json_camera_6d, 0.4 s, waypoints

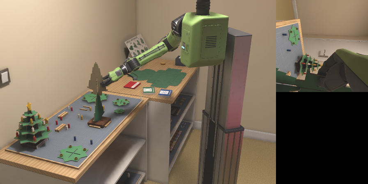R -211 -46 1859, -81 44 37, -30 24 -93, 0, tips 14 42 124, 24 53 125, 6 55 125, -10 43 56. Base. Camera 949, -1 -92 -38
{"arm": {"position": [-0.211, -0.046, 1.859], "rotation": [0.497, 0.866, 0.060, -0.298, 0.235, -0.925], "gripper": 0.000, "thumb": [0.014, 0.042, 0.124], "index": [0.024, 0.053, 0.125], "middle": [0.006, 0.055, 0.125], "ring": [-0.010, 0.043, 0.056]}, "base": [0.000, 0.000, 0.000]}

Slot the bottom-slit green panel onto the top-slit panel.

{"arm": {"position": [-0.209, 0.050, 1.899], "rotation": [0.497, 0.866, 0.060, -0.298, 0.235, -0.925], "gripper": 0.000, "thumb": [0.023, 0.085, 0.096], "index": [0.017, 0.026, 0.109], "middle": [0.005, 0.032, 0.110], "ring": [-0.010, 0.043, 0.056]}, "base": [0.000, 0.000, 0.000]}
